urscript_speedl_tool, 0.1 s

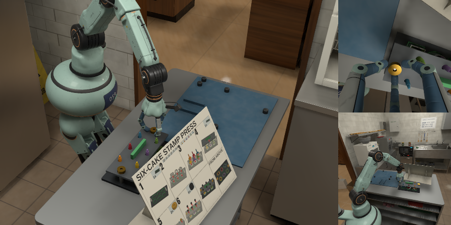R -38 1131 1364, 0 100 -1, -62 -1 -79, 35, tips 0 -25 146, 22 13 146, -22 13 146. Base. Camera 1211, 1 61 79, 100 -2 0

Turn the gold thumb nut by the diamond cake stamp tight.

speedl(in_tool([0.000, 0.000, 0.000, 0.00, 0.01, -1.91]), a=5)
rq_move(192)
set_thumb([0.000, 0.000, 0.000])
set_index([0.000, 0.000, 0.000])
set_middle([0.000, 0.000, 0.000])
set_base([0.000, 0.000, 0.00])
